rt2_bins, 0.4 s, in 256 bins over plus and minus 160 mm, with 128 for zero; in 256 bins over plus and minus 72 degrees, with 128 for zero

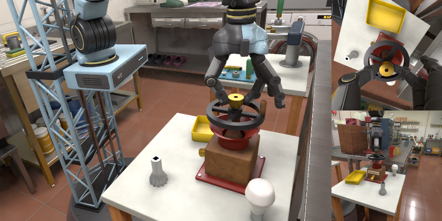R 618 -276 1070, 0 -1 -100, 97 24 0, 31, tips 0 -29 175, 30 94 176, 0 26 178, -30 94 176. Camera 647 -838 1357, -31 81 -50, 95 31 -8

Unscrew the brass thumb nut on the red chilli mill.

0 128 128 128 128 128 196 227 128 128 128 128 128 128 128 128 128 128 128 128
